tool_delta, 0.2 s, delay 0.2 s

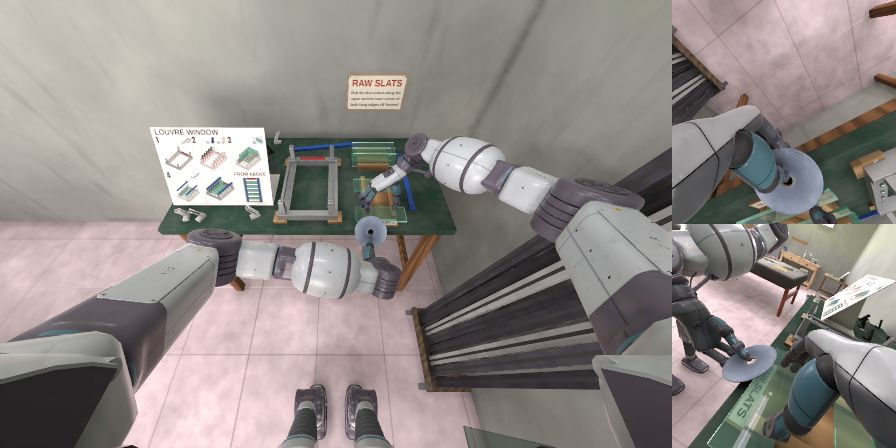R 176 678 573, 0 98 -20, -99 -2 -11, 89, tips 24 1 153, 33 111 155, 10 111 152. L 125 736 453, 0 8 100, -9 -99 8, 1, tips 15 -45 152, 33 -66 155, 8 -65 154. Base. Head 0 54. Camera 726, 0 81 58, 100 0 0

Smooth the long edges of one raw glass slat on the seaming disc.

R499496526498503499497t497504501i500500500m500501502 L511491496501499500499t514466486i497515494m500506497
